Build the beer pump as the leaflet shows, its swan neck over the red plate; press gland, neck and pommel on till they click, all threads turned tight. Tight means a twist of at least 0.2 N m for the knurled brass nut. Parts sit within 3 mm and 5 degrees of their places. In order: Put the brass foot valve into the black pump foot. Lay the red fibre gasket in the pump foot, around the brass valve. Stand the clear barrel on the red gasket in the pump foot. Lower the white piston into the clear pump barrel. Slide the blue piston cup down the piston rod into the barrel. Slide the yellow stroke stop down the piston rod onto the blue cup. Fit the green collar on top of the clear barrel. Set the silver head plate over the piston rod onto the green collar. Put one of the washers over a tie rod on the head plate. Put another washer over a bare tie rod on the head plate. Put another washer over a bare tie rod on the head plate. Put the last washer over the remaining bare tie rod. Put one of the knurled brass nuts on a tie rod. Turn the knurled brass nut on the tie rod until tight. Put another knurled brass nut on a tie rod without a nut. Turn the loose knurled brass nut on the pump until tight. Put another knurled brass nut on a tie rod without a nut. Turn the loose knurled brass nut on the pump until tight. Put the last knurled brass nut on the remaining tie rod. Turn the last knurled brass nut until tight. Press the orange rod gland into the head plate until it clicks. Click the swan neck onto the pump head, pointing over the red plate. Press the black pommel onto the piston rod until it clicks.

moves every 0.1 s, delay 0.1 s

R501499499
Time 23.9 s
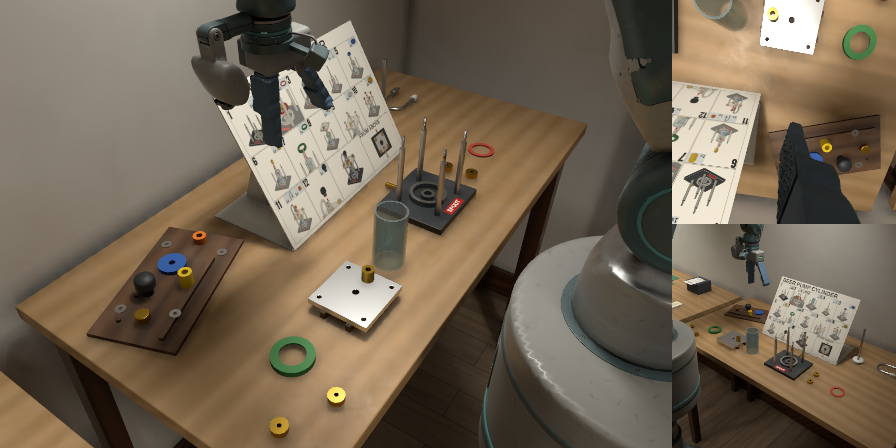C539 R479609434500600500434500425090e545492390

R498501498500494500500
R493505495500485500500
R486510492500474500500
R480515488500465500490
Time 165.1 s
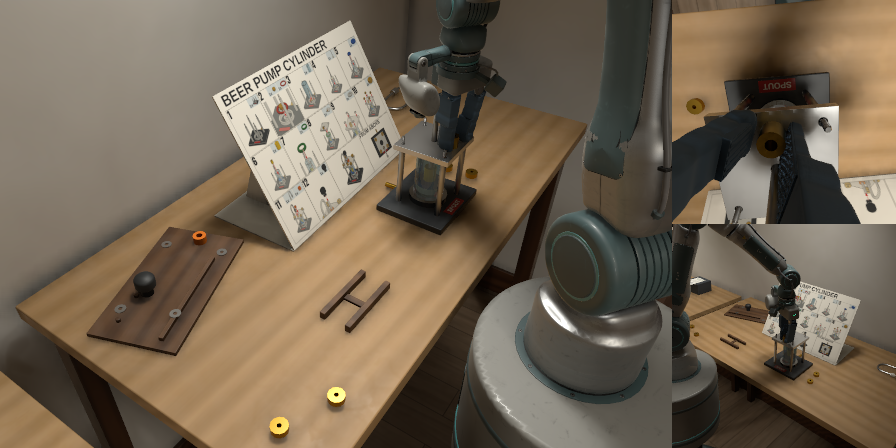C539 R551637478499600500417500444024e576517405

hold
hold
R500486498
R500473498
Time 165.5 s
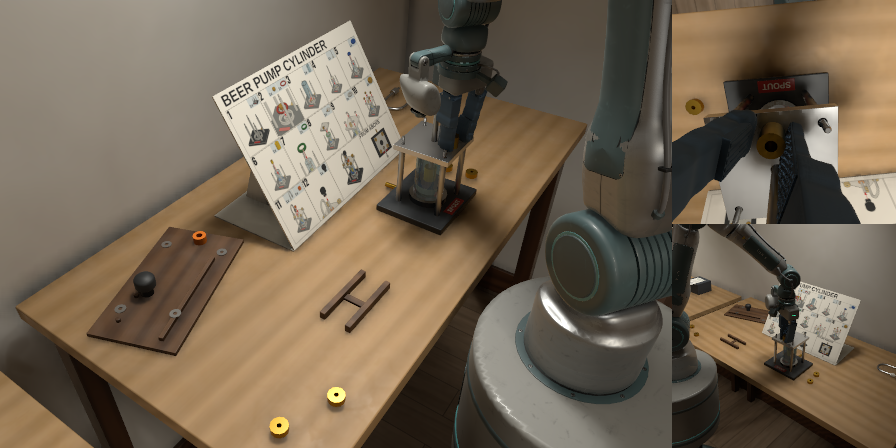C539 R551636478499600500417499444024e576517404

R499459498
R497456498
R491463494500502500500
R482478488500504501500
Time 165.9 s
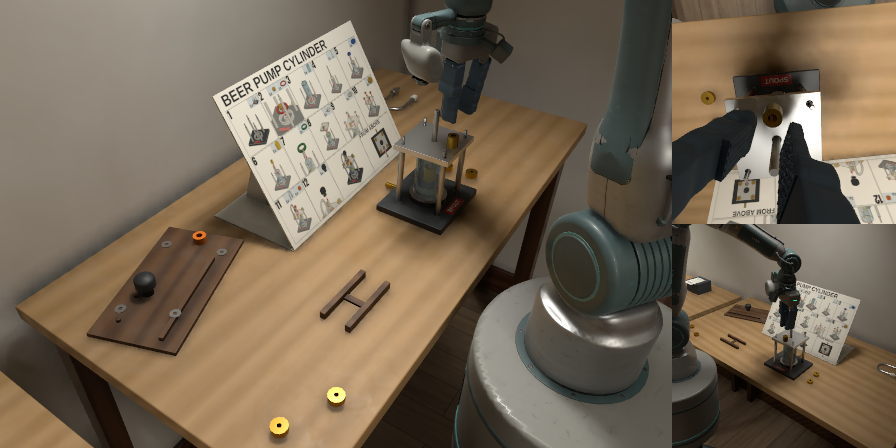C539 R549620477499600501416499445024e579515396

R469493481500507501500
R459504476500509501500
R455512472500509502500
R454518471500509503500
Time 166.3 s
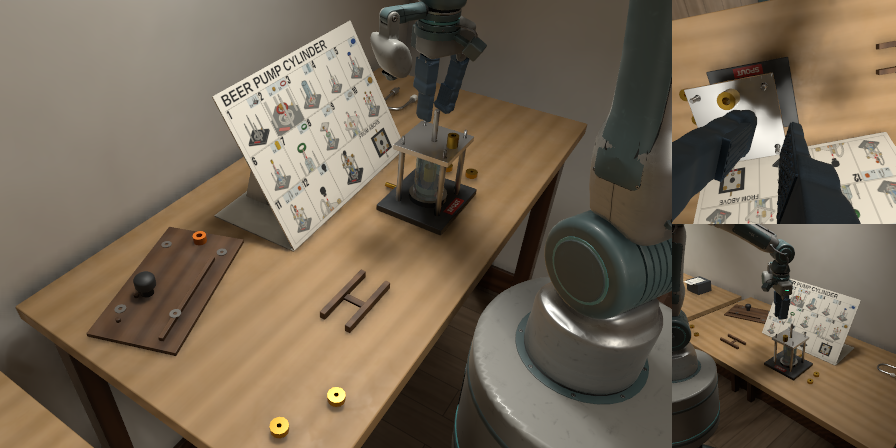C539 R534620468498600501411498455024e577515393

R454520471500510503500
R454521472499510503500
R454520472499510503500
R454521472500510503500
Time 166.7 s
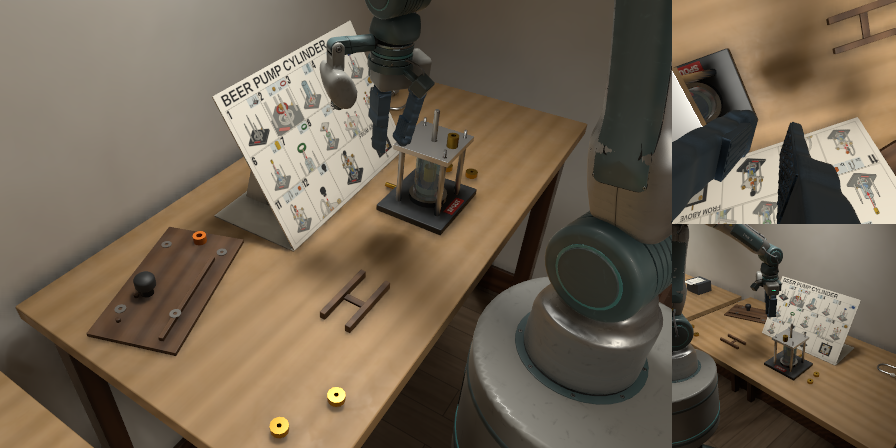C539 R515629457495600501405496468024e571516395

R454520472500509503500
R454521472500509503497
R454520472499510503497
R454521472499510503500
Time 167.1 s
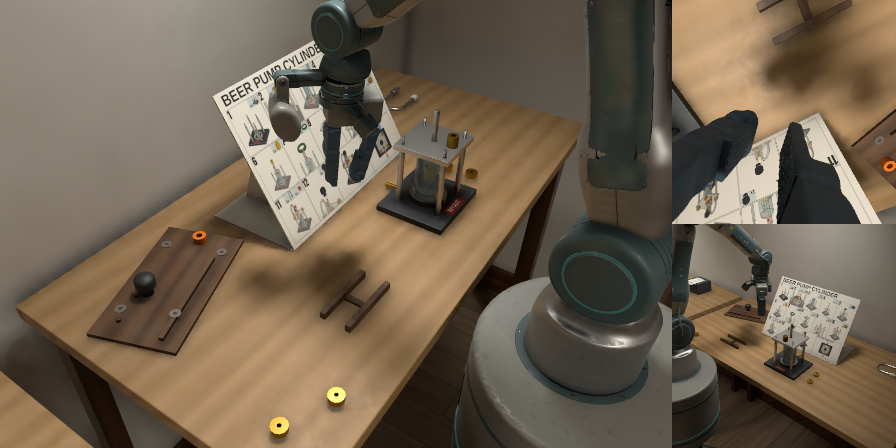C539 R495638446493600503402493482021e562518397

R454521472499510503500
R454521472499510504500
R454520472499510504500
R454520473499509503500
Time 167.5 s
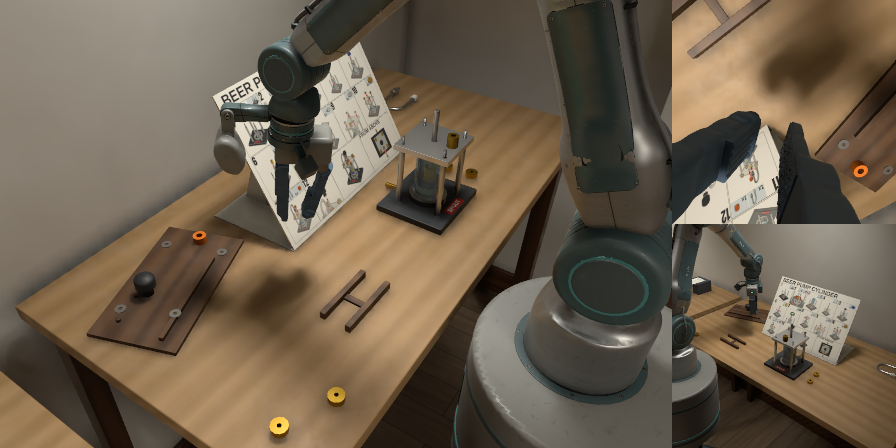C539 R476646434490599503401490496021e548522398

R454521473499509503500
R454521473499510503500
R455520472499510503500
R454520473499509504500
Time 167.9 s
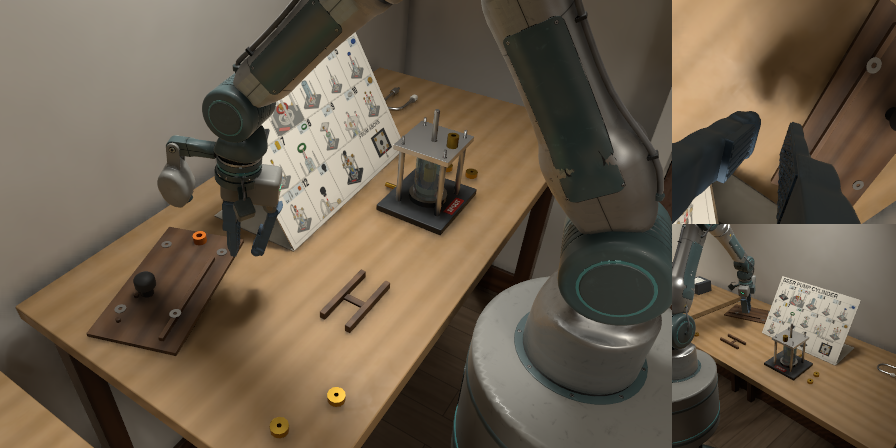C539 R457655423488599503401488510021e533529397

R455520474499509504500
R458520475499509503500
R465516479499508503500
R474511485499506502500
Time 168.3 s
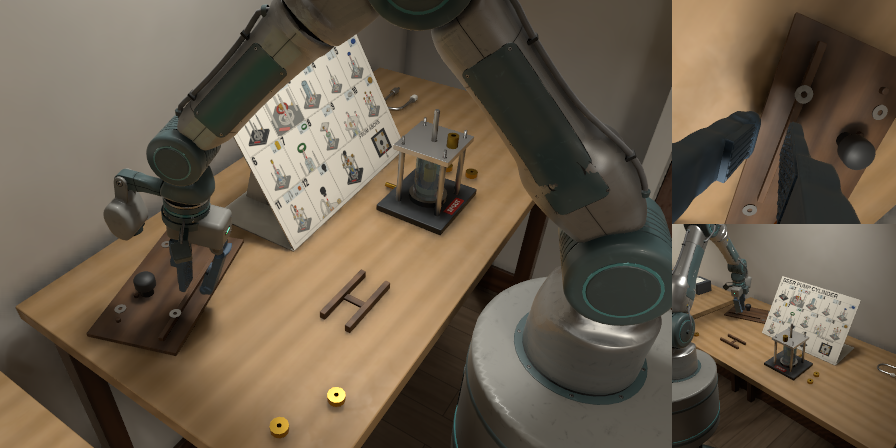C539 R439663412485599504404485523021e520538394

R487505492
hold
hold
R501498500500500501500
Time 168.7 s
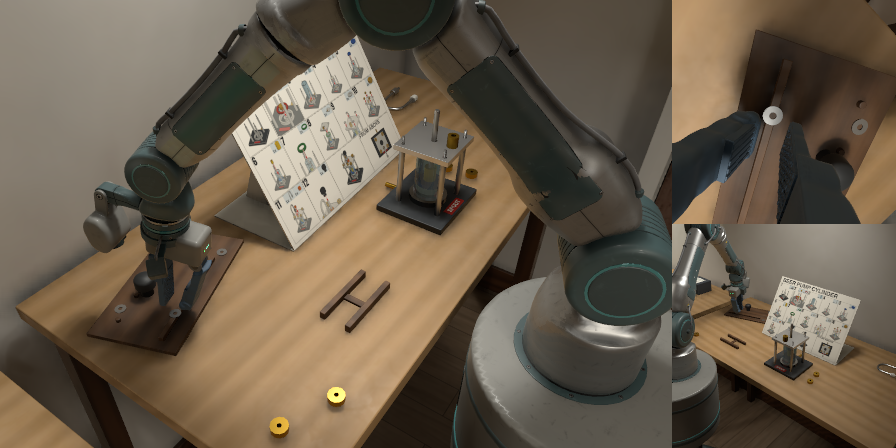C539 R436665410484599504405484525021e518540393

R501499500
R501499500
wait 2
R502498501
R502498502
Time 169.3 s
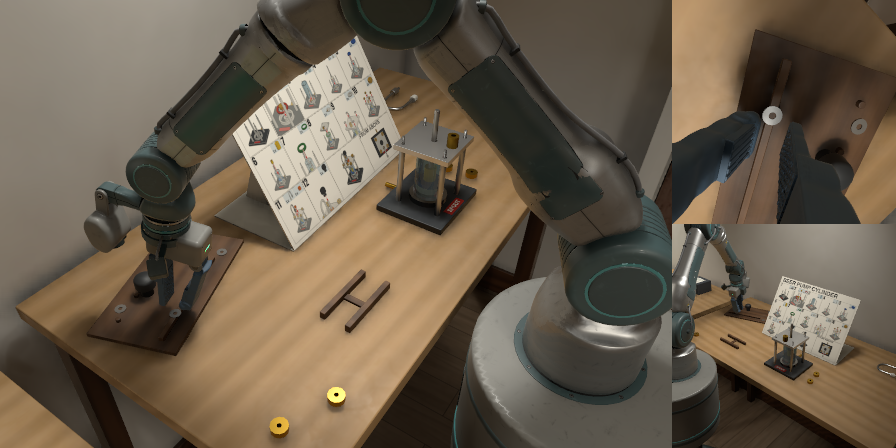C539 R435665410484599504405483525021e518540393

hold
hold
hold
R501501496
R500504492
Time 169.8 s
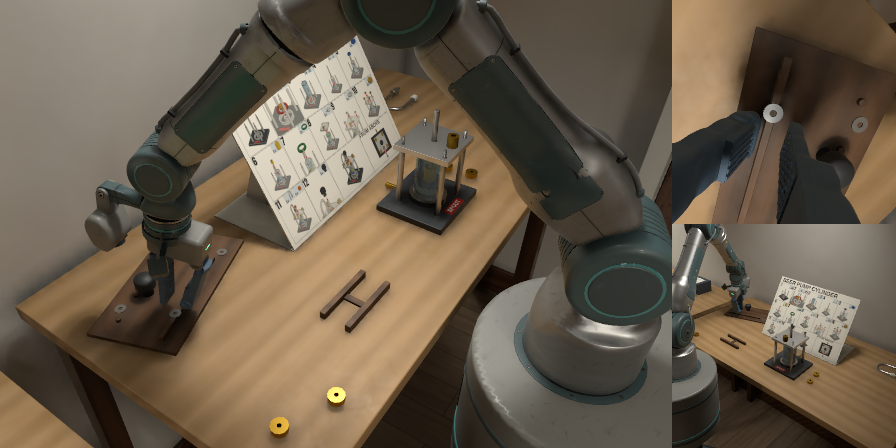C539 R436665411484599504405483525021e518540393

R500507493
R500509497
R501508500
R501506500
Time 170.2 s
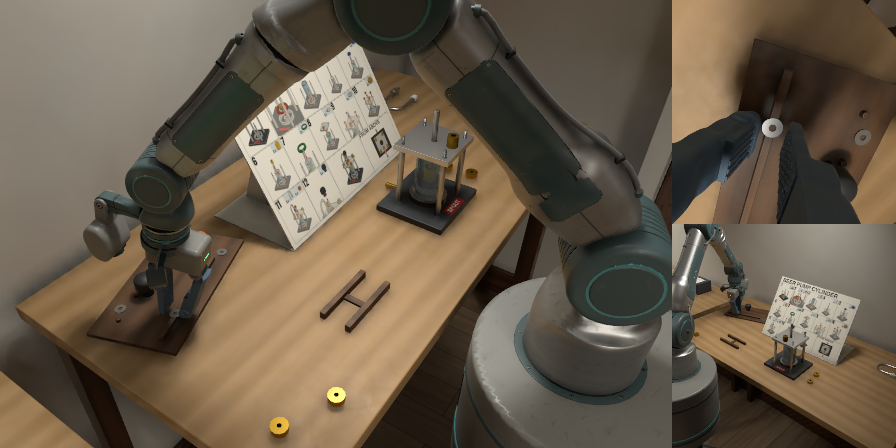C539 R435669408484599504405484525021e515542393

R502504500
R502504500
hold
hold
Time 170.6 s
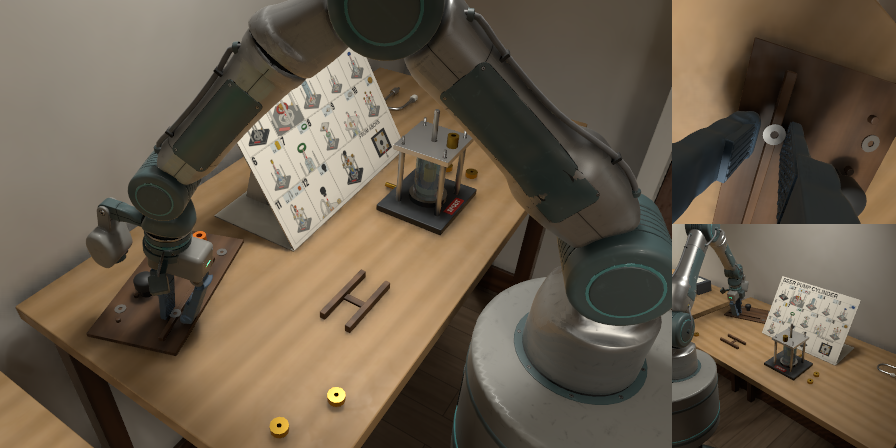C539 R435671408484599504405483525021e515543393

hold
R501499500500500500493
hold
hold
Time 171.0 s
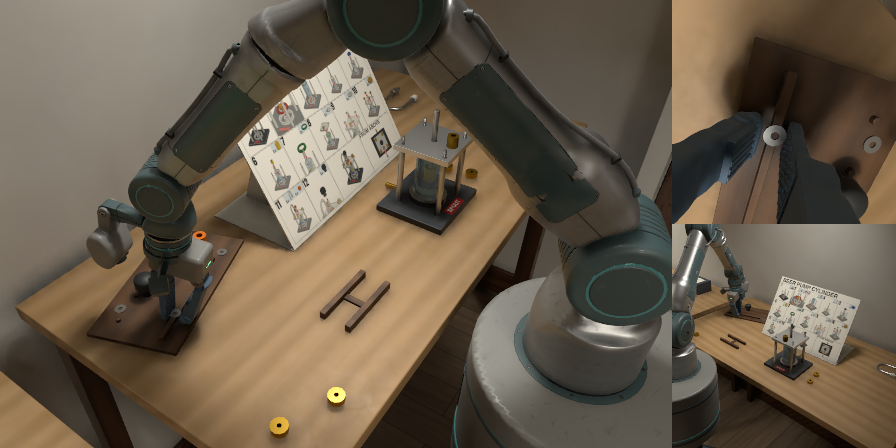C539 R435671408484599504405483525014e515543393

hold
hold
hold
R501499500500500501497
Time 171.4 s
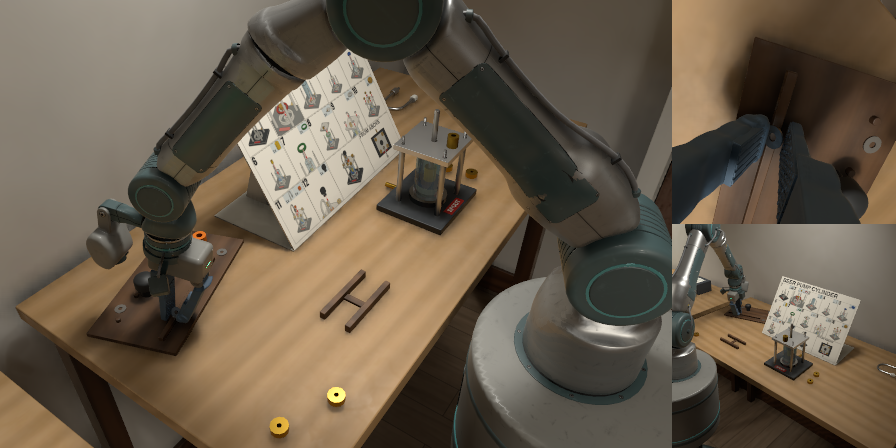C539 R435671408484599504405484525014e514543393

hold
hold
R501499501
hold
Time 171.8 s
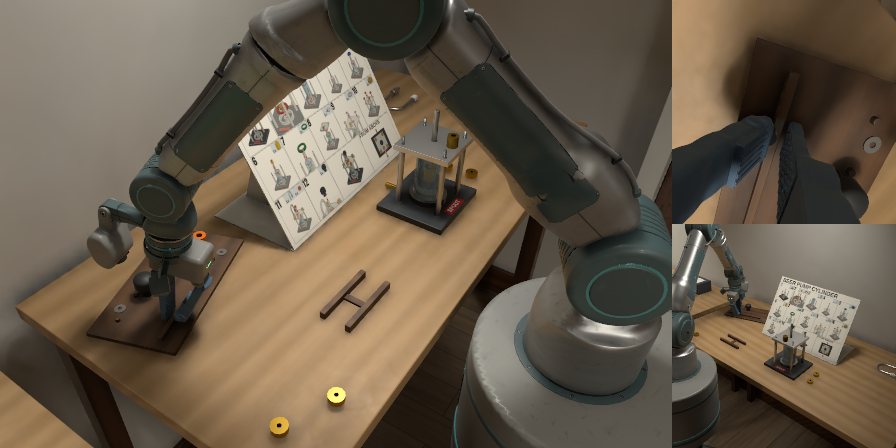C539 R435671408484599504405483525011e515543393

hold
hold
hold
hold
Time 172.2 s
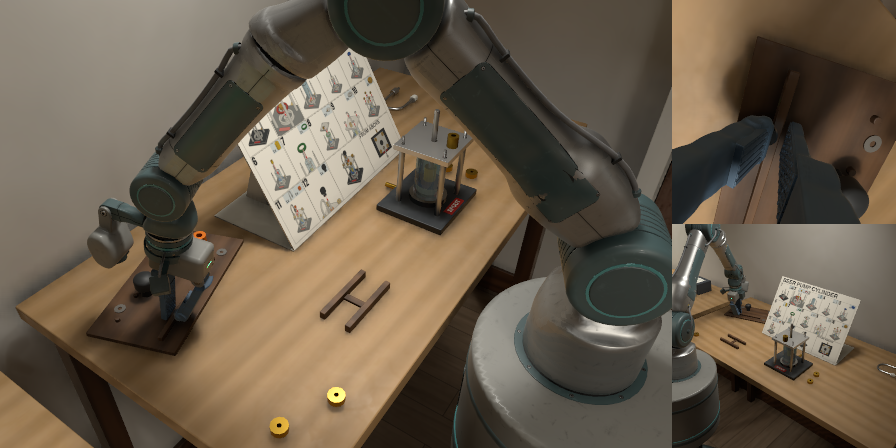C539 R435671408483599504405483525011e515543393

hold
R501499500500500500510
hold
hold
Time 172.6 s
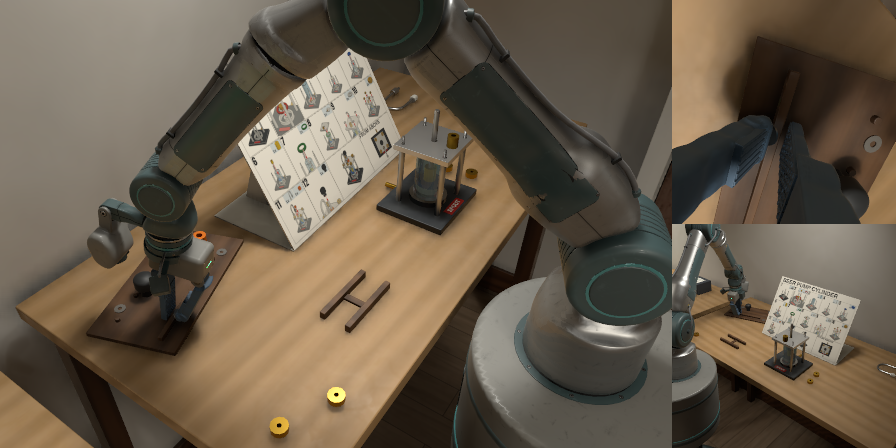C539 R435671408484599504405483525021e515543393

hold
R501497500
R501491500
R501485501
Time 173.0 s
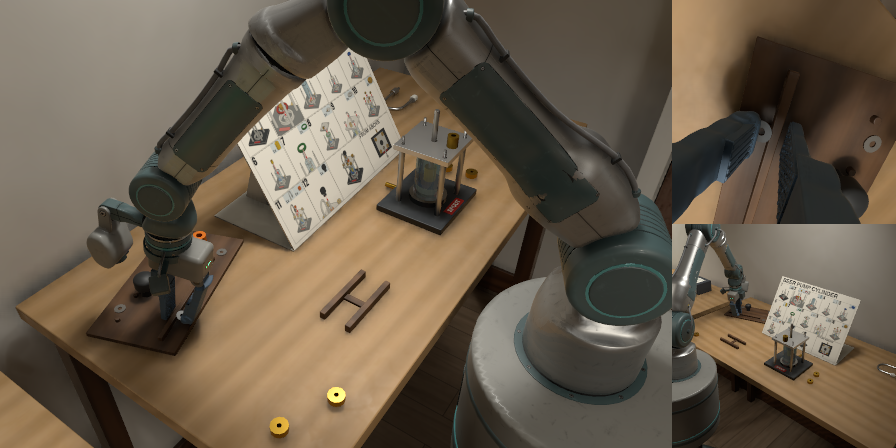C539 R435670408484599504405483525021e515542393

R502483505
R503486508
R503491506
hold
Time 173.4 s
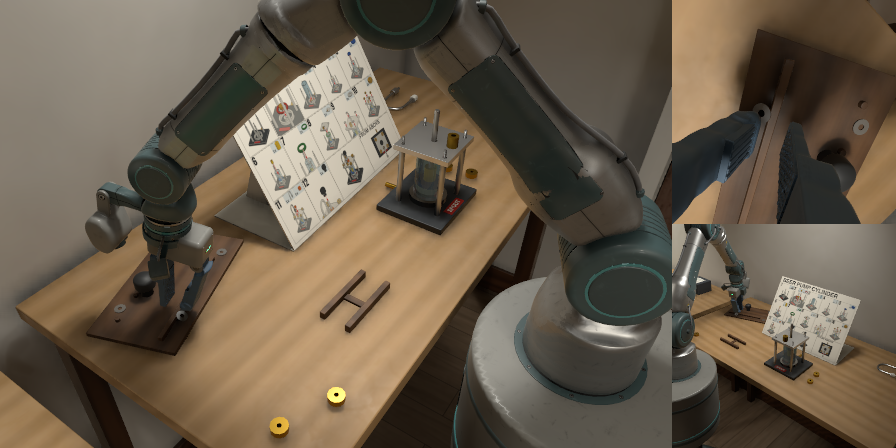C539 R436665411483599504405483525021e518540393

hold
hold
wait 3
R501497499501491498500
R501496498502481496500
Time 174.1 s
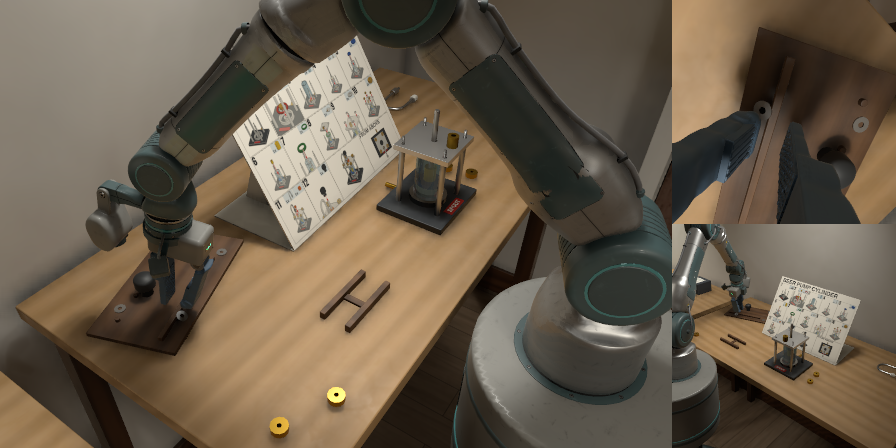C539 R436665411485599504403484521021e518540393

R501495497503472495500
R502495497503465493495
R502494497502461492500
R502494497501460492491
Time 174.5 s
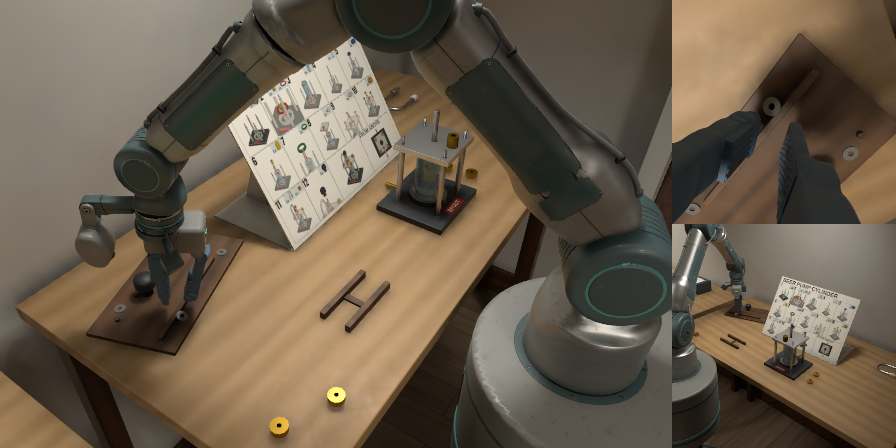C539 R436663409493600503404494473016e516542393

R502494496499460493500
R502494496498459493497
R501495497498459494500
R501494497497459494500
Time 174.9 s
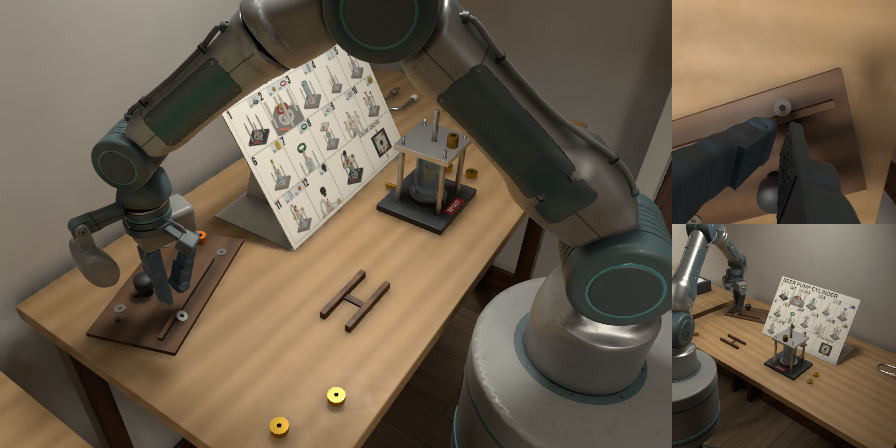C539 R436661408502600500435501424008e513544393

R502494496496460494500
R502495496495460494500
R502499497494460494500
R502503497493460494503
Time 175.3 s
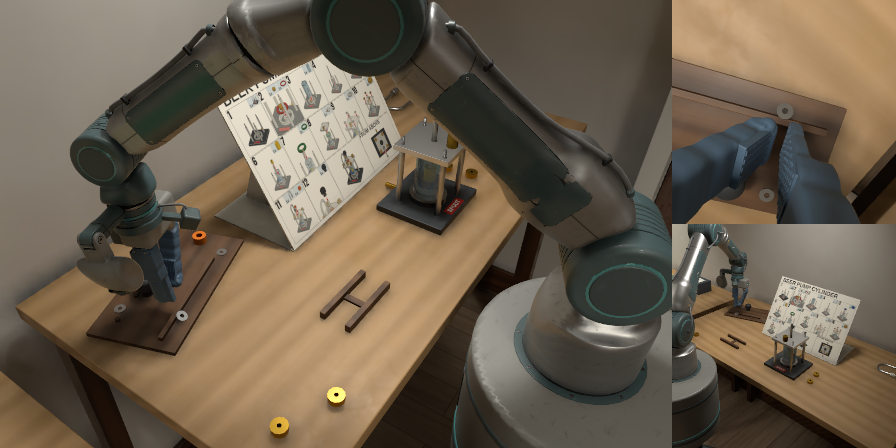C539 R436660406512599497488499401008e510548393

R502507497492461495503
R502508497491463496503
R502508498492469496496
R502506498494478497500
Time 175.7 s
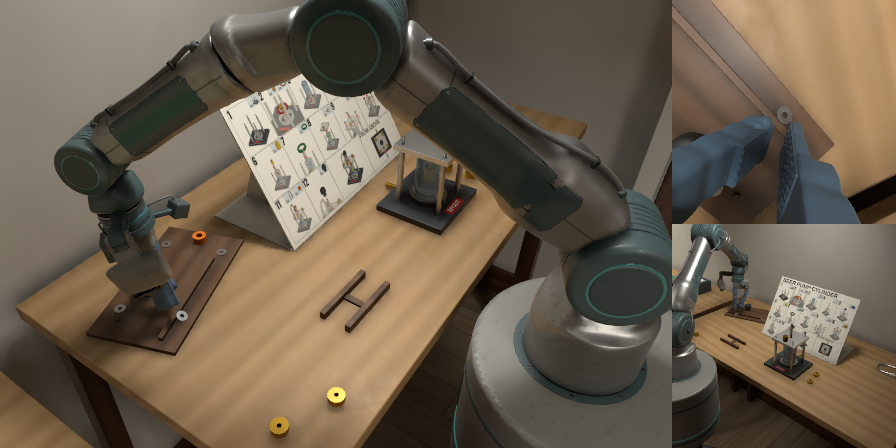C539 R437664405521598494539486409011e505554394

R501502499497488499500
hold
hold
hold
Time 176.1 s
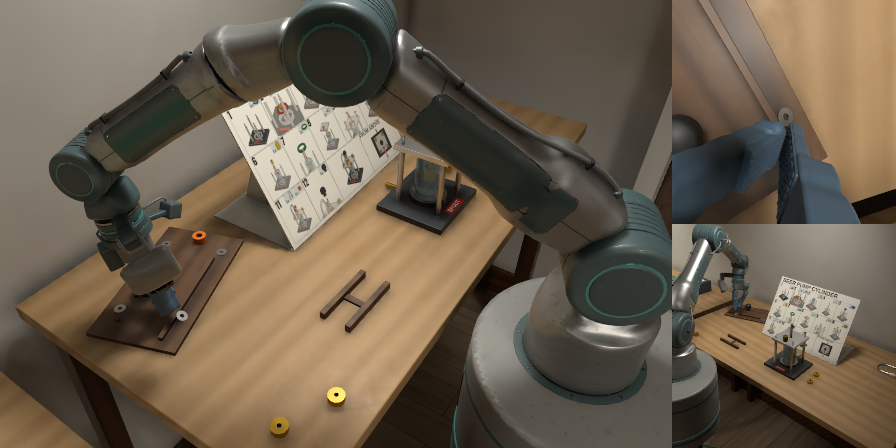C539 R437664405523597494548483414002e504555394

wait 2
R507501503499501497500
R512504506498501493500
R515506508498501491500
R514506507498502491500
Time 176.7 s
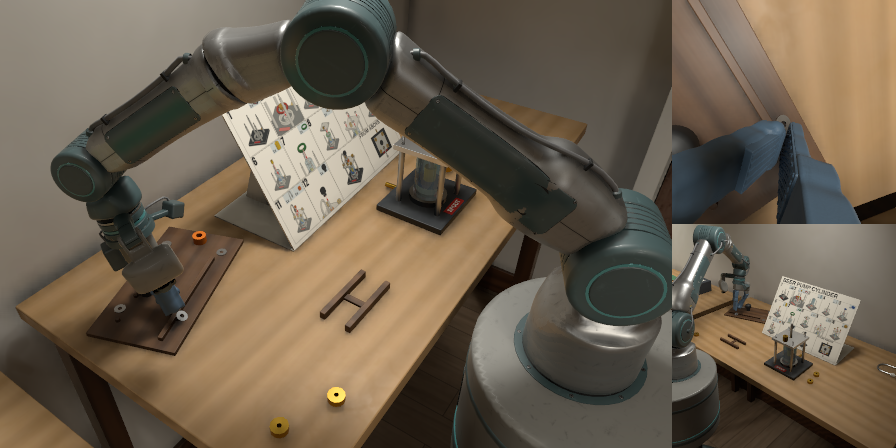C539 R439666407529595492546479414002e502558396

R510505505
R506505502500500498500
R503503500500500499500
R502501500
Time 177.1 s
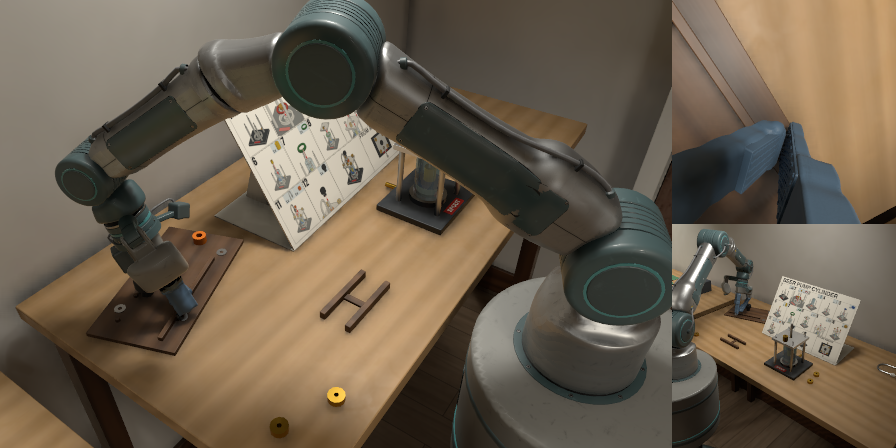C539 R443668408535593491543475413002e500561397

hold
hold
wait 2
R501499500
R501500500
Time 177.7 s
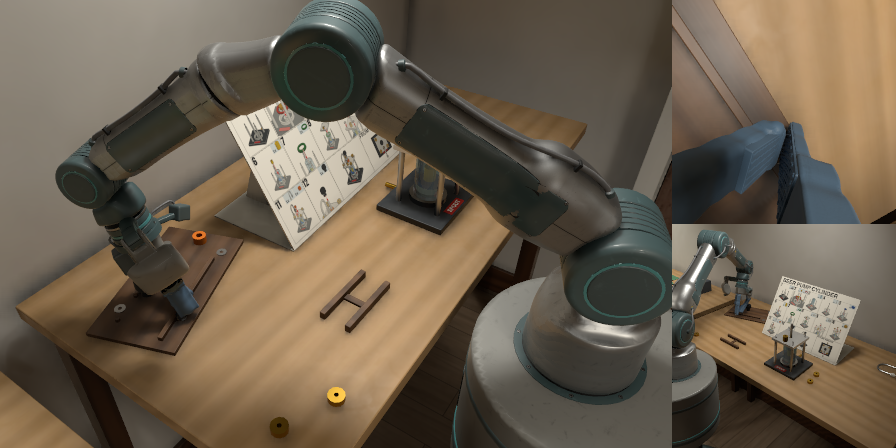C539 R443669408536593490543474413002e500561398

hold
R501500500
R501500500
hold
R503500500
R504500499
R505500499
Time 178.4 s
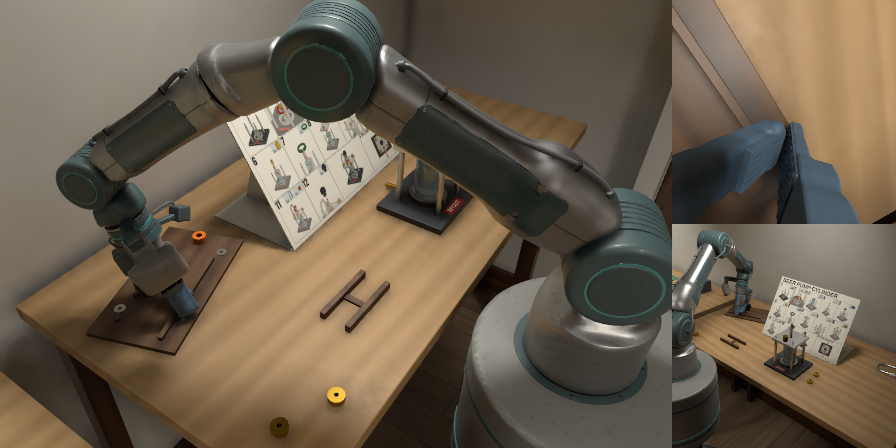C539 R443669408536593490543474413002e500561398

R506500499
R506500499
R506500499
R506500499
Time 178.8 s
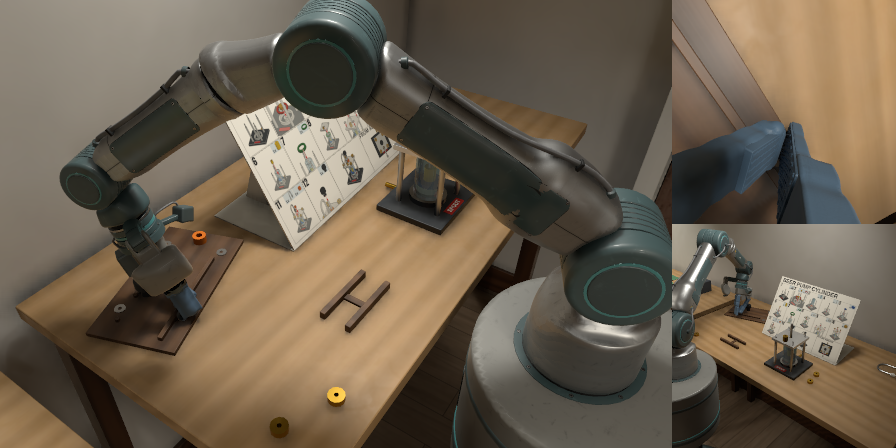C539 R444669408536593490543474413002e501560397

hold
R503498500
hold
hold
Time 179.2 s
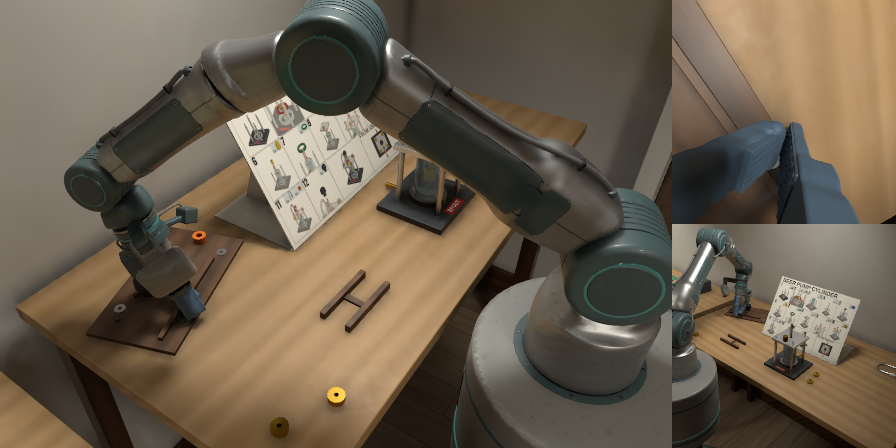C539 R445670408536593490543474413002e502559397

R501495500
R500492499500500501500
R495490496501499504500
R491491493502498508500
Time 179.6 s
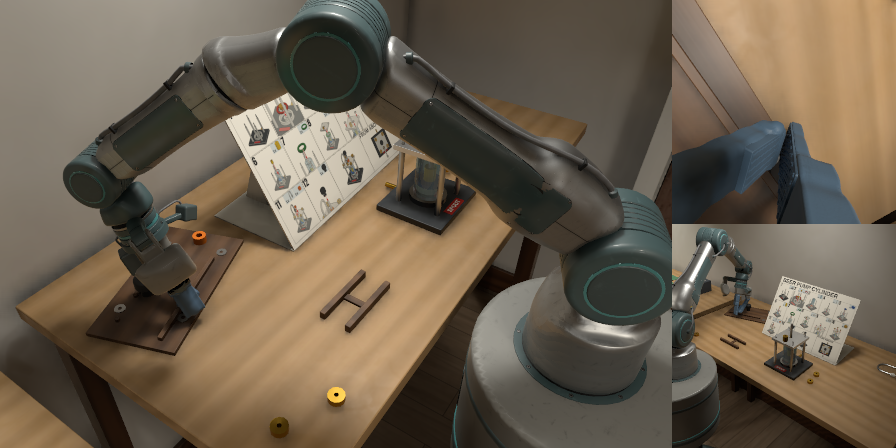C539 R444668407534594491544476413002e503558397

R488493492502498509500
R489495492502499509500
R493497495
hold
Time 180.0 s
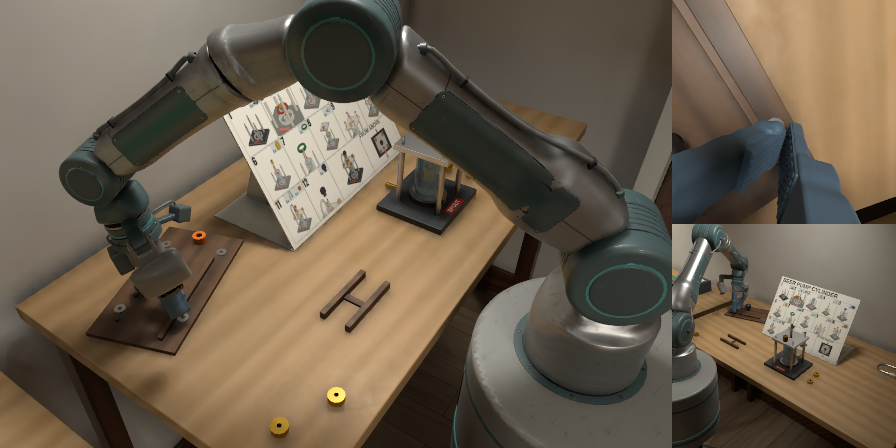C539 R440666404523597494548483414002e505554394

R500498501500500501500
R501498501
hold
R502498500500501500500
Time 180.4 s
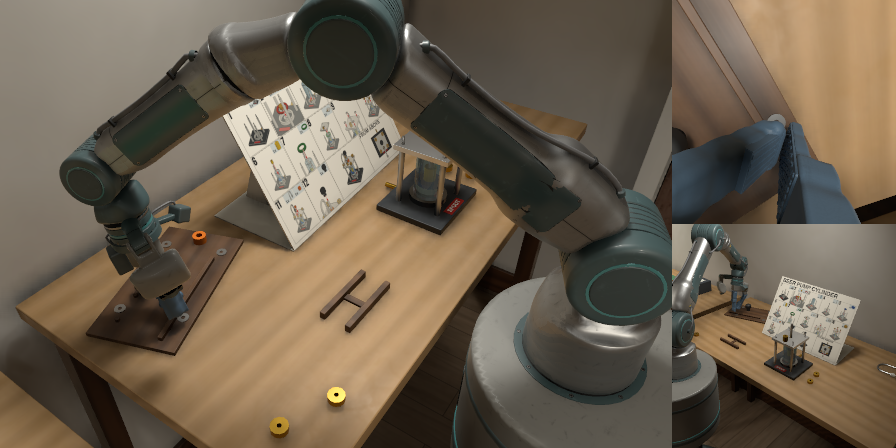C539 R440666404523597494548484414002e505553394

R501497501500508501500
R500495503501517502500
R500494504501527502500
R500495505501535502500
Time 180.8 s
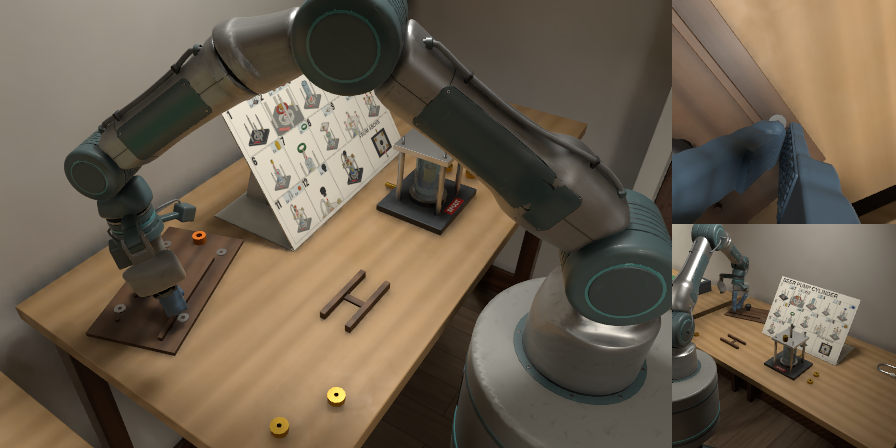C539 R439664405519598490527485405002e507552395

R499497505500539502500
R498498506500539501500
R499500505499539500500
R499501505498537499500
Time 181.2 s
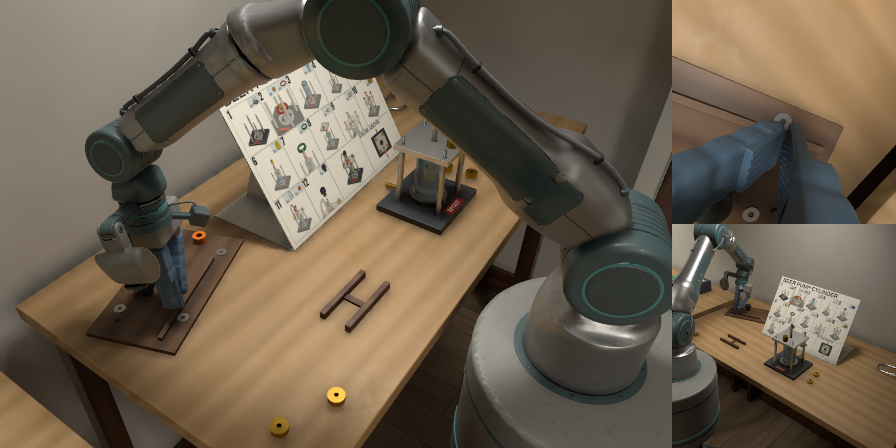C539 R438664407510598482472485405002e509550399

R500502505498530499500
R501502503498522499500
R501501502499512500500
R501499501
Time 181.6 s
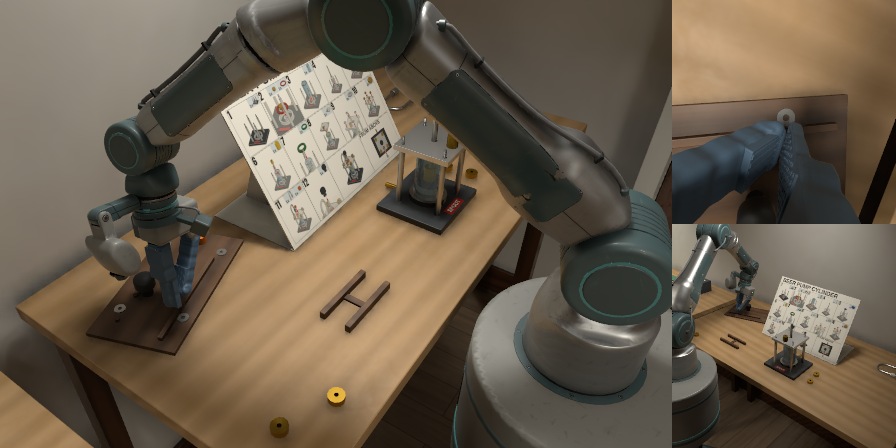C539 R438666409504597477442484420002e511549402

hold
hold
R506501496
R511504492
R514505490
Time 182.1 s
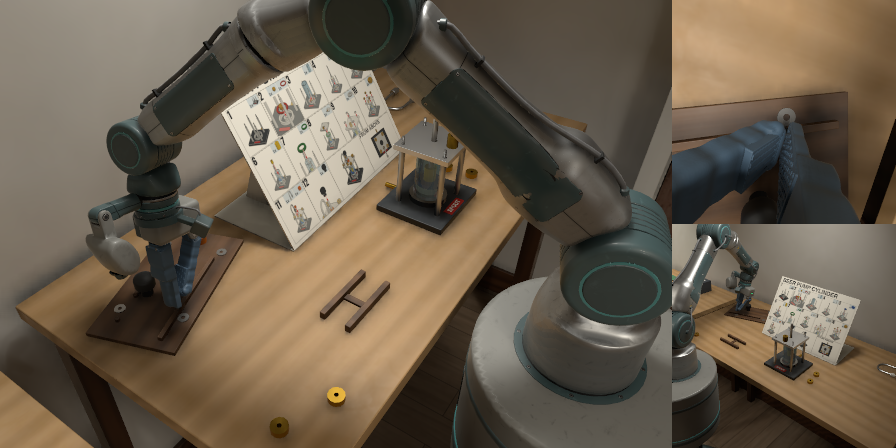C539 R439666408504597477442484420002e511548401

R514505491
R510506494
R505506497
R502504499
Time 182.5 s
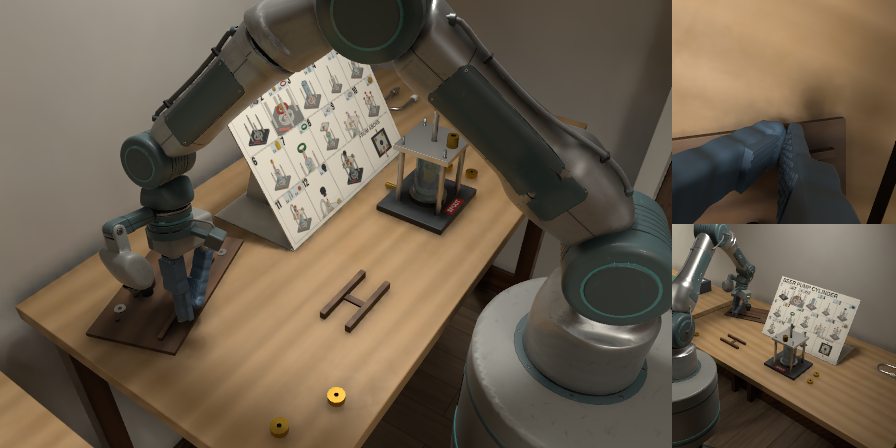C539 R443669405504597477442484420002e512547400

R502501500
hold
hold
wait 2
R502499501
